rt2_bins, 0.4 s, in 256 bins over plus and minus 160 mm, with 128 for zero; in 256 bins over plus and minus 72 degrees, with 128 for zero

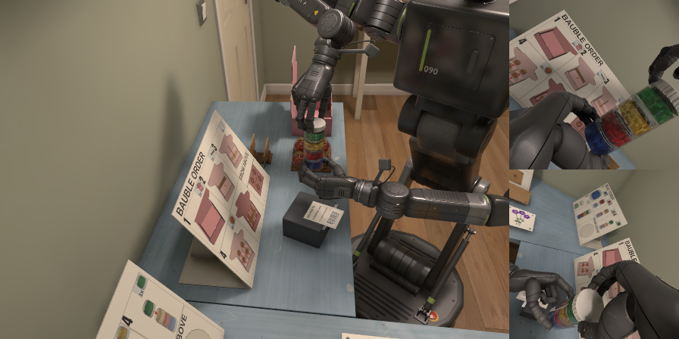R 371 -181 314, 3 0 -100, 99 11 3, 44, tips 15 16 124, 24 76 125, 5 75 125, -10 42 56, -22 42 51. L 378 -175 189, -37 -93 0, -93 37 0, 46, tips 13 -14 124, 23 -74 126, 6 -74 125, -10 -38 58, -22 -42 51. Base. Camera 999 295 829, -50 -58 -64, -71 70 -7

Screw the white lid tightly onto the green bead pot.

0 128 129 128 130 128 51 178 128 128 128 128 128 128 128 128 128 128 128 128 128 128 128 128 128 128 128 128 128 174 128 128 128 128 128 128 128 128 128 128 128 128 128 128 128 128 128 128
